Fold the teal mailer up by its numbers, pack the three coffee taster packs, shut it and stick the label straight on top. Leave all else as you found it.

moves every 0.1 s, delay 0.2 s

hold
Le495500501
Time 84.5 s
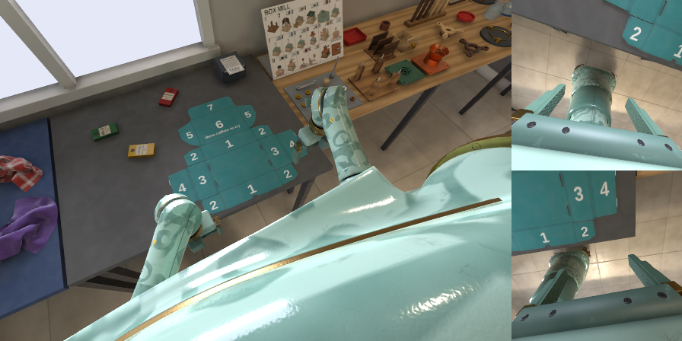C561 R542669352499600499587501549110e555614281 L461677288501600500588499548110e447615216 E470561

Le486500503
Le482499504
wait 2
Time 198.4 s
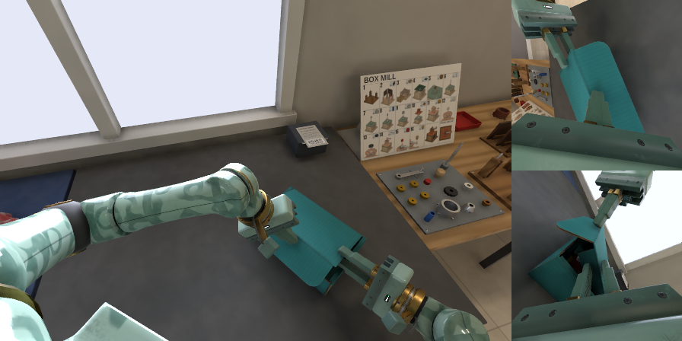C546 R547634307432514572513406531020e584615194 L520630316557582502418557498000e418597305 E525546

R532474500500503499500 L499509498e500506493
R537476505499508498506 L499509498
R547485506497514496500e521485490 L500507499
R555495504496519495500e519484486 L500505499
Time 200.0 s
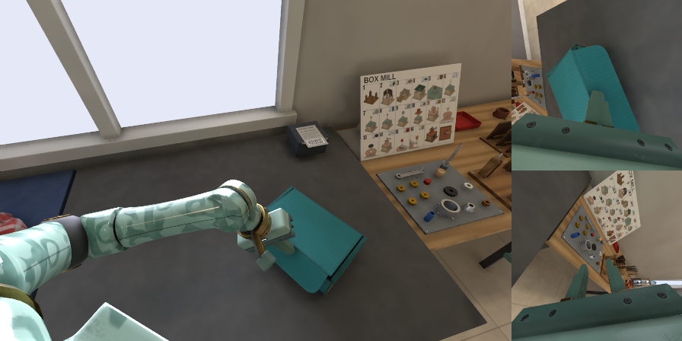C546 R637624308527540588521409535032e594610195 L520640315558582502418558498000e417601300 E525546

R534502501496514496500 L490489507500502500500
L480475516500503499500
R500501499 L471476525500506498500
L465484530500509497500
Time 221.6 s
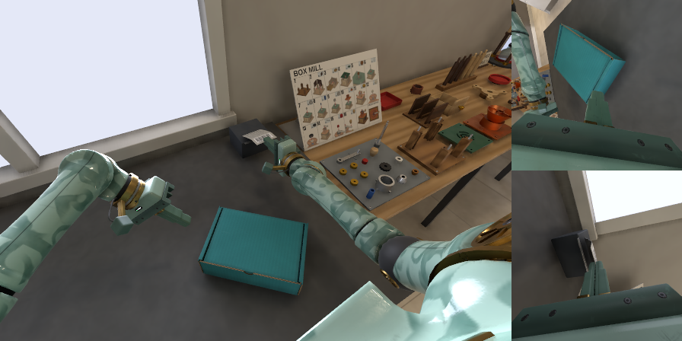C546 R508631402450512586494401511000e572612290 L461627326564577501423564498000e412583254 E468546

R502497444499484500500
R501498443499483500500
R501499442500483500500
R501499441500483499500
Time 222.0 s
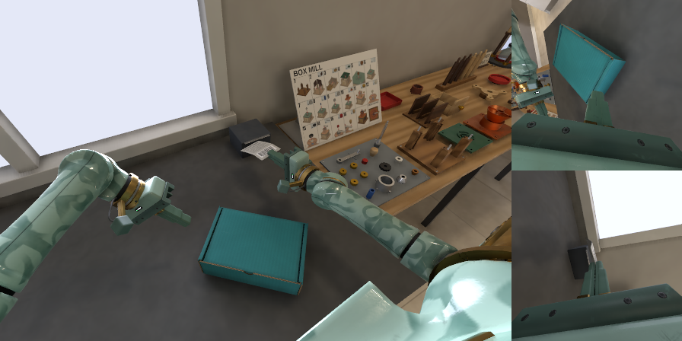C546 R510629382436514576490401510000e588607284 L461627326564577501423564498000e412583254 E468546

R502499442499483499500e537462502
R502499442499483500500e532461506
R503499443499483500500
R503499443499483500500
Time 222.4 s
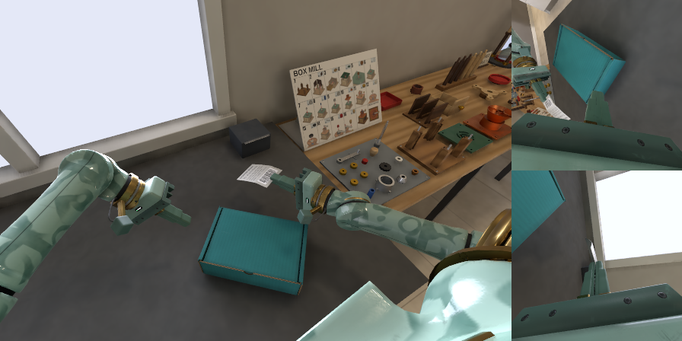C546 R510629357420516558487401508000e606594281 L461627326564577501423564498000e412583254 E468546

R502499442499483500500
R503499442500483500500
R503499446500484500500
R502499466499490500500
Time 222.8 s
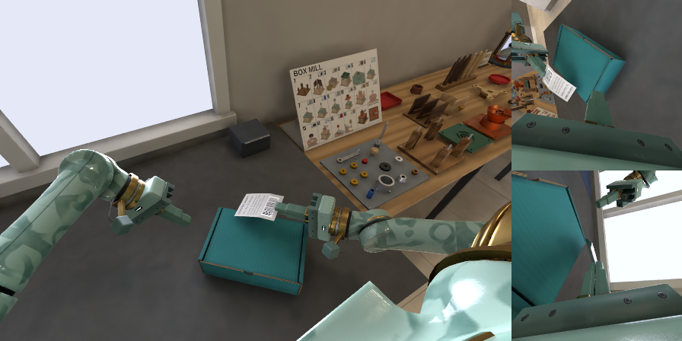C546 R511628332409517537484401506000e615579283 L461627326564577501423564498000e412583254 E468546

R501500488
R501501498500499500500
hold
hold
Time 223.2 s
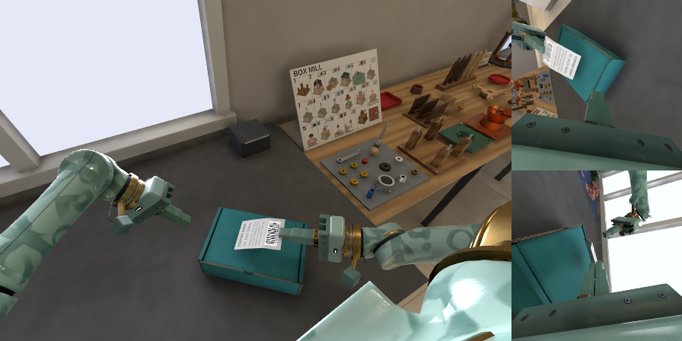C546 R512627317404517523483402504000e618573284 L461627326564577501423564498000e412583254 E468546

hold
R499504502500500498500 L522503501500500503500
R497508504499501496500 L543506502500500506500
R498510504498501494500 L552509500500500506500
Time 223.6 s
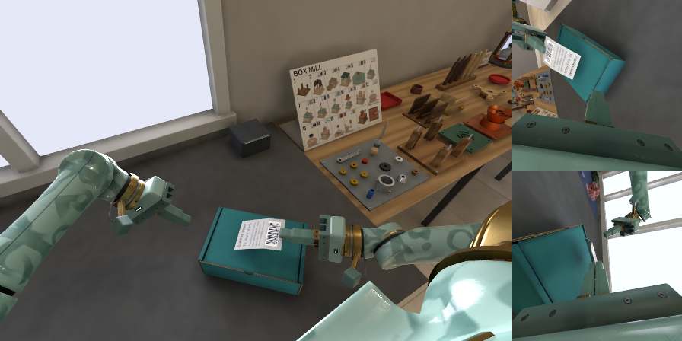C546 R512628318404519523482402504000e618573285 L465628326563578501422563498000e413584255 E468546

R500511502498501491500 L550511498500500505500
R501512500497501487500 L543514494
R503513499496500484500 L536516492
R503512499497500485500 L526516493
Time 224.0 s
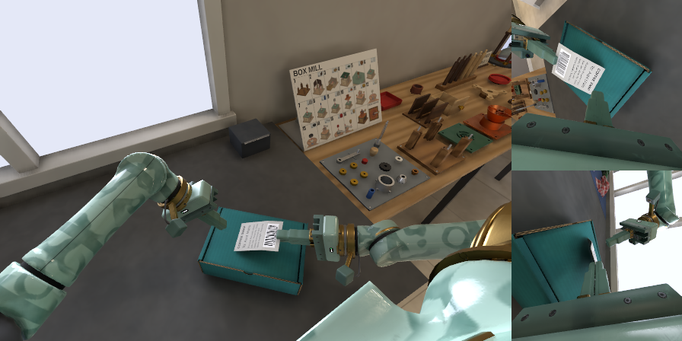C546 R511633319407529524472404507000e617574285 L484632325557582501418557498000e422585258 E468546

R503511500497500487500 L517515496
R502506500498500492500 L509516498
R500502500 L503515499
R500501499500500499500 L500510499
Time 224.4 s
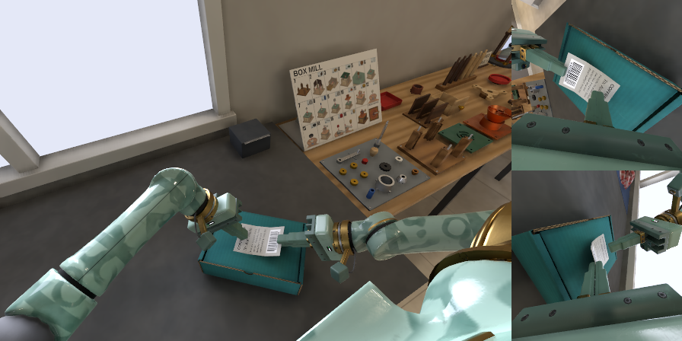C546 R513638318416549521452413512000e617571288 L494640323557582501418557498000e430590257 E468546

hold
hold
R500499500499500500514
R502498499499500500518
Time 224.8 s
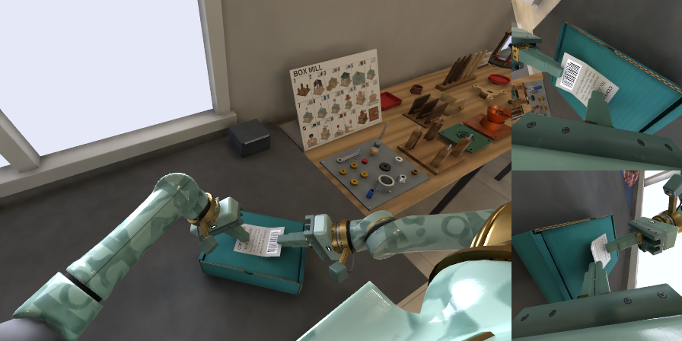C546 R513638319416550521451413512000e617572288 L494641323558582502418558498000e431590257 E468546

R513494497499500498500
R525490495499500496500
R527489493499500495500
R520494494499500495500
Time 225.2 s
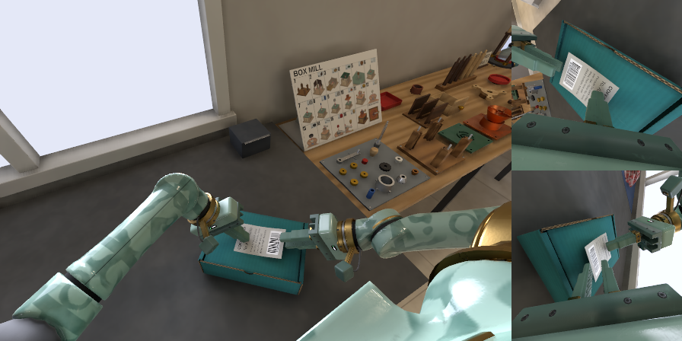C546 R517636318417552521449415513018e618569288 L494641323558582502418558498000e431590257 E468546

R514499497499500495500
R512501499499500495500e503492495
R512502498499500495500e505499486
R513502497499500494500e507507473
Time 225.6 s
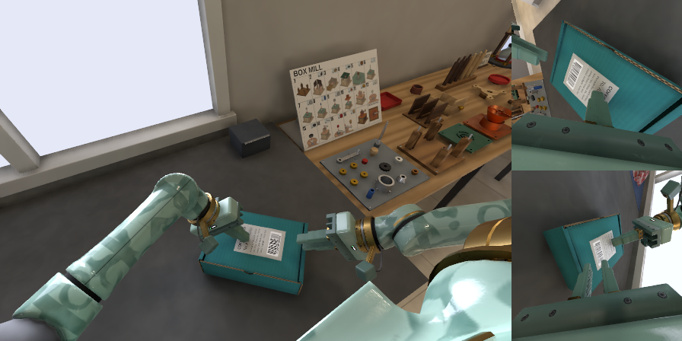C546 R526634315422560520442420515018e622557286 L494641323558582502418558498000e431590257 E468546

R512501495499499495500e506511469
R511500495499499495500e504508475
R511506496498499493500e502508482
R511521497497500488500e498517489
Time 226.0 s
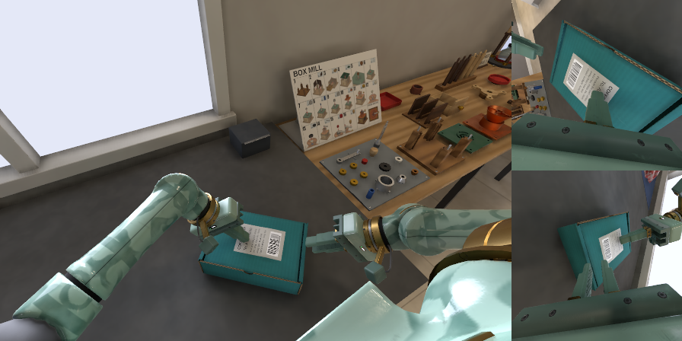C546 R530635314426565518437424515018e624559277 L494641323558582502418558498000e431590257 E468546

R508531498497500486500e493525498
R499530502498500490500e491527504
R493522503499501495500e491523505 L503504499
R496510501499501498500e494512503 L510503497500500500500
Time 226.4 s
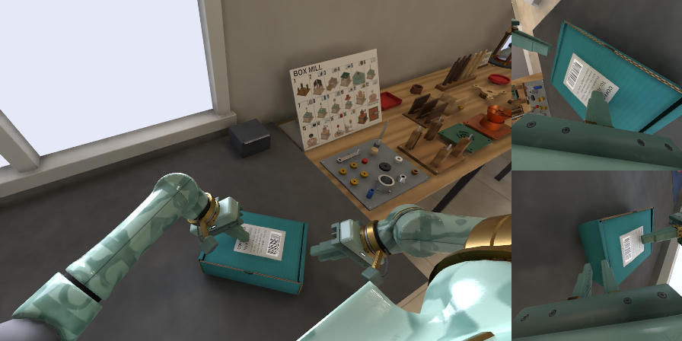C546 R533646313439577515425437517018e622569273 L494641323558582502418558498000e430590257 E468546

R500502500 L518503495500500498500
L526503493500501496500
R498501501 L529504493499501496500
L529503493499501495500
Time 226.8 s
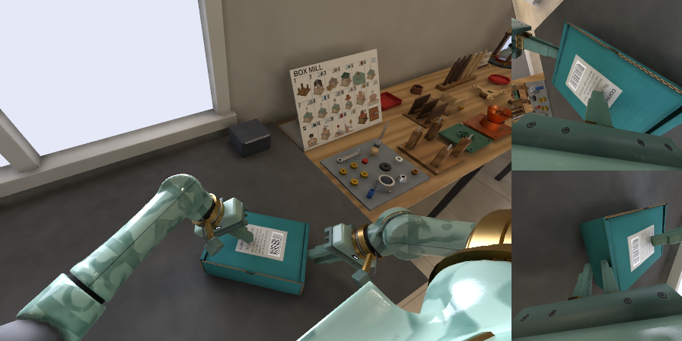C546 R533648313440579515423438519018e621572273 L498641322559581503419559498000e431591257 E468546

L528503493499500494500
L528503492499500495500
L528504493500501495500
L529504493500501495500
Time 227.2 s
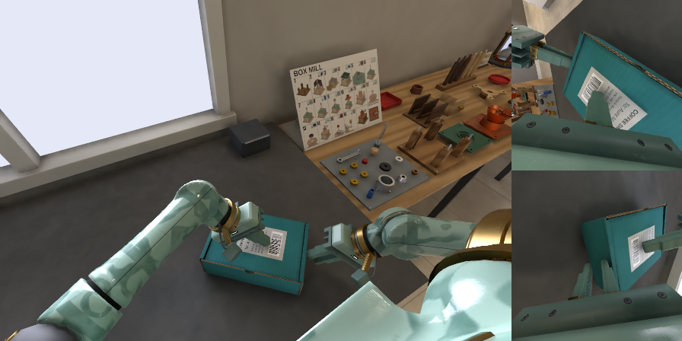C546 R532649313440579515423438519017e621572273 L509640319564577503423564498000e437593256 E468546

L526504493499501495500
L516504495
hold
hold
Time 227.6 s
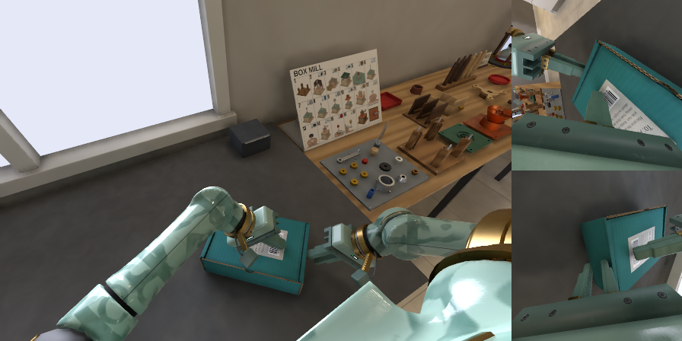C546 R533649313440579515423438519017e621572273 L517640318567574503426567498000e440595255 E468546

hold
R501498500 L500495499
R504494500500500500503 L493486501499500499510
R510485498 L478477505500500500507
R515478495500499502508e511473489 L464474506500500500515
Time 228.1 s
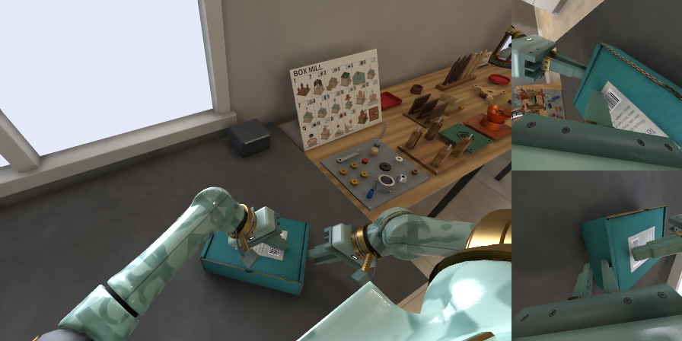C546 R533648312440579515424438519018e622570273 L517639317568573502427568498000e439594255 E468546

R515477494501499504500e509479478 L453479507
R515478496502500505507e505494462 L447487508499500501514
R514479497502501506500e501505451 L444490509499501502500
R514479497501500507507e496510452 L443491509500501502512
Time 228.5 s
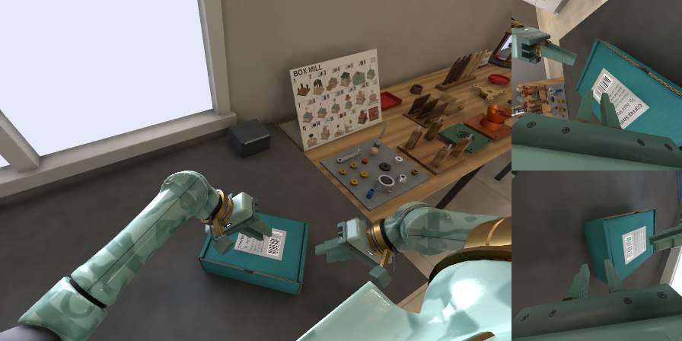C546 R539639311437576515426436518035e625563263 L500630321568574502426568498026e426591255 E468546

R514480496501500507500e494508456 L443491508
R513480496501500506508e493507461 L444491508500500502512
R513479496501500506500e491507466 L444491509
R512480497502499506500e491506472 L448492508499500502500
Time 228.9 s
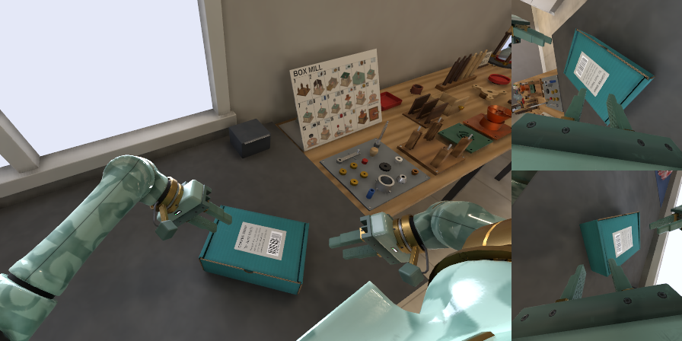C546 R545630310430570517432428517050e623566244 L475626325566575502425566499050e415585255 E468546

R508488498e494504484 L468494504
R503496499500500502500e497503494
Re500500499 L500500500
hold
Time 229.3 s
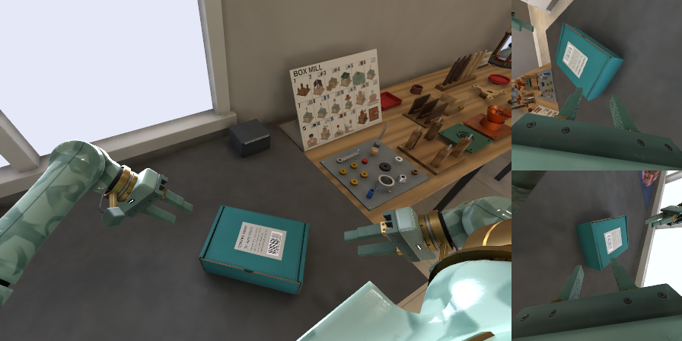C546 R549624309426565518437424514050e620568236 L458623328564577501423564498050e411581255 E468546

hold
L520507495500500501482
L540514490500501503465
L547517487500501504500
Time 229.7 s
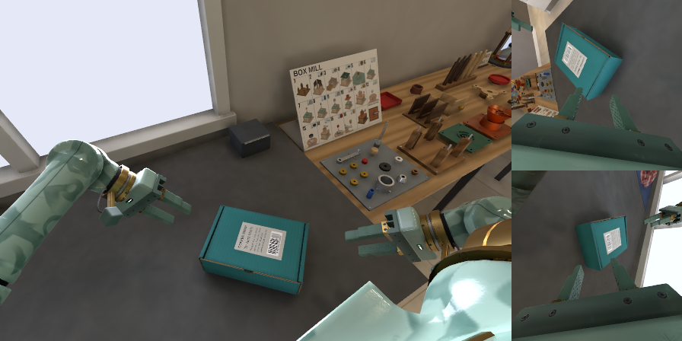C546 R549624309425564518438423515050e620568236 L458623328564577501423564498048e412582255 E468546

L546516487500501504485e513511500
L544517487500501504500e515509501
L541517489500501503500
L533518491
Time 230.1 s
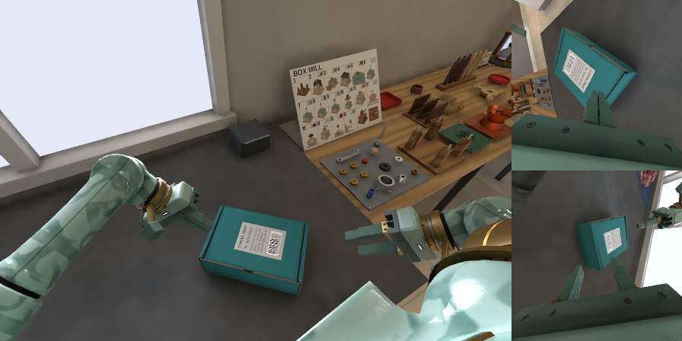C546 R549623309425564518438423515050e620568236 L478631322559580500420559499000e418587255 E468546

L523519493501500501500
L511518496
L504516499500500500500
R500500500 L500510500
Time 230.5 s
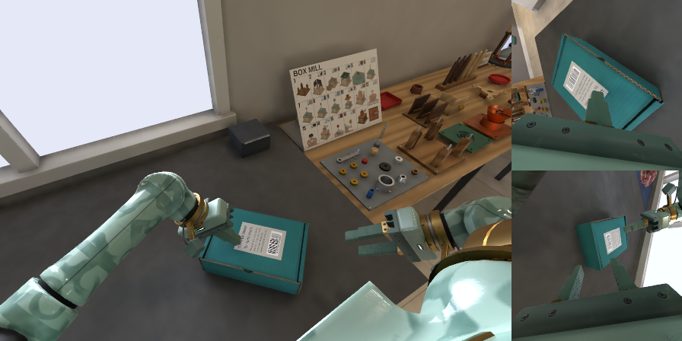C546 R549624309425564518438423515050e620568236 L490638318557582500418557500000e424591255 E468546

hold
hold
hold
L497492500
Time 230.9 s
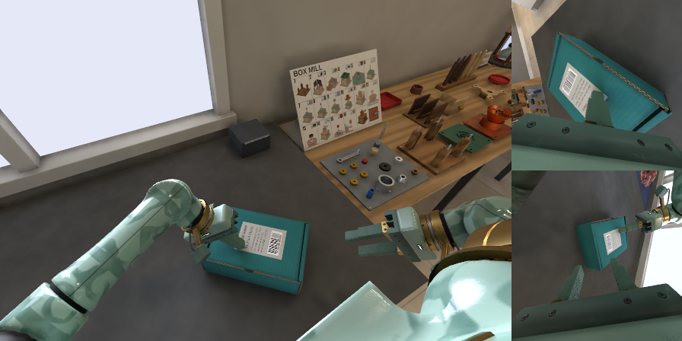C546 R549624309425564518438423515050e620568237 L492641319558582500418558500000e426592254 E468546

L492480502500500500516
L477474508500500498500
L462477512500500497519
L453479515500500497500
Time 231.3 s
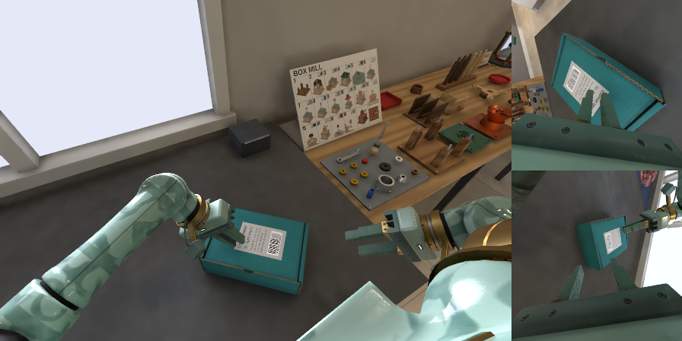C546 R549624309425564518438423515050e620568236 L489636319558582501418558500016e424591254 E468546

L450480515499500496516
L449480516500500496500
L453482515500500497500
L471489509500500498500
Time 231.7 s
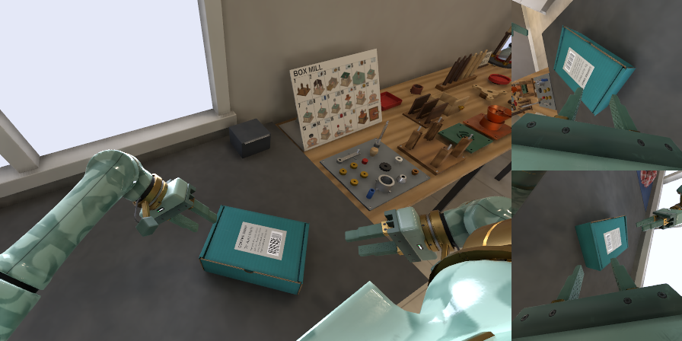C546 R549624309425564518438423515050e620568236 L466626327563578500422563500050e414583256 E468546

hold
hold
L501500499
hold
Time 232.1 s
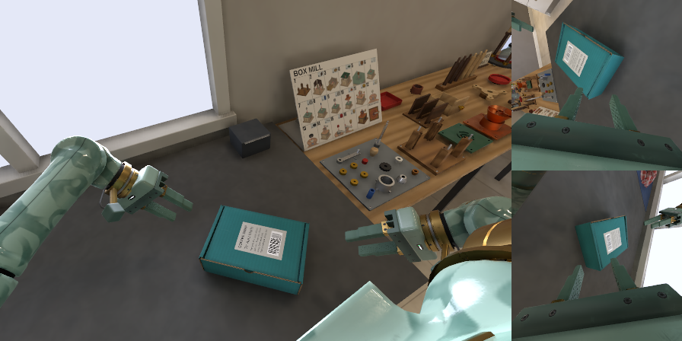C546 R549624309425564518438423515050e620568236 L458623329564576500424564500050e413580257 E468546

hold
hold
hold
hold
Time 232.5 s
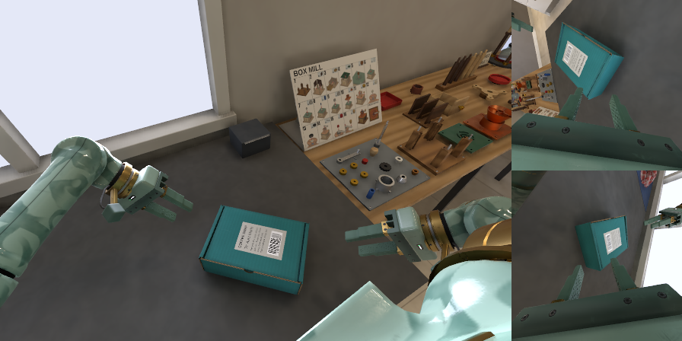C546 R549624309425564518438423515050e620568237 L458623329564577500423564500050e413580257 E468546

hold
hold
hold
hold
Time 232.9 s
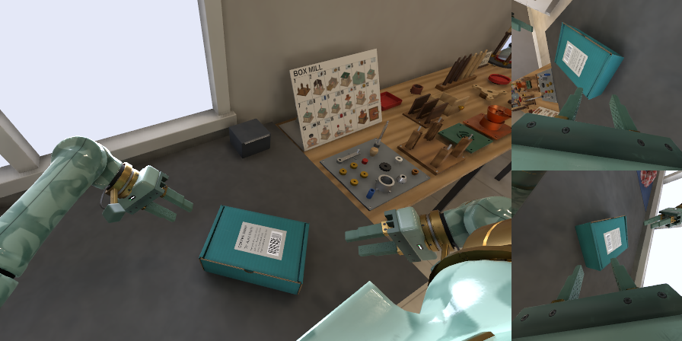C546 R549624309425564518438423515050e620568237 L458623329564577500423564500050e413580257 E468546

hold
hold
hold
hold
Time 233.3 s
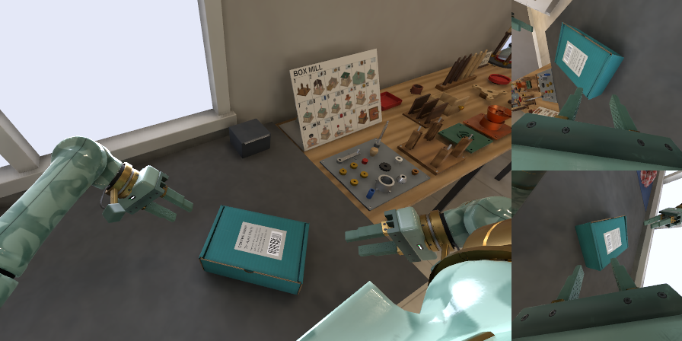C546 R549624309425564518438423515050e620568237 L458623329564577500423564500050e413580257 E468546

done
